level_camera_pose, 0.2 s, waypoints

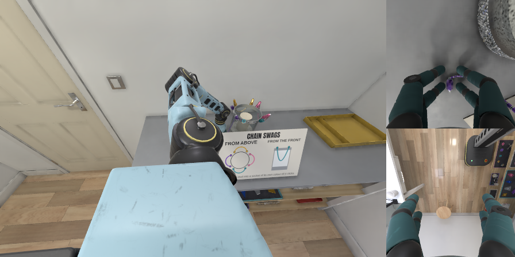R 311 155 -546, 0 100 0, -7 0 100, 112, tips 19 -66 131, 19 66 131, -19 66 131, -19 -66 131. L 158 649 552, 2 100 3, 85 0 -53, 19, tips 19 18 131, 19 -17 131, -19 -18 131, -19 18 131. Base. Head 86 46. Camera 669, 0 72 69, 100 0 0
R578539113500600500493500600112t500500500i500500500m500500500r500500500 L539662388502600503585500447019t500500500i500500500m500500500r500500500 B500500500 E500500

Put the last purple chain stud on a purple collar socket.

L540663388502600504585500447019 E499500
